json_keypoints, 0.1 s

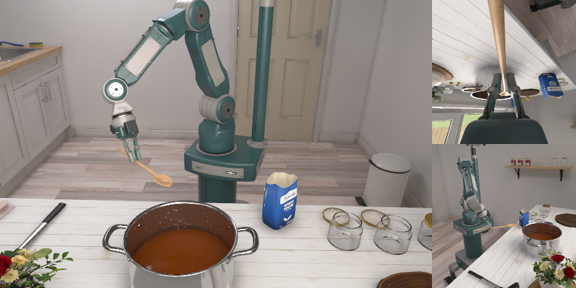R 446 -124 174, 22 36 -90, -86 51 -1, 9. Base. Camera 1251 370 647, -87 -26 -42, -30 96 1
{"arm": {"points": [419.3, -167.6, 282.6, 458.7, -131.4, 174.2, 433.8, -116.5, 174.0]}, "base": [0.0, 0.0, 0.000]}

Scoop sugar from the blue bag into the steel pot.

{"arm": {"points": [385.9, -125.0, 310.9, 423.4, -94.3, 200.6, 407.7, -81.9, 200.6]}, "base": [-0.1, 0.1, 0.000]}
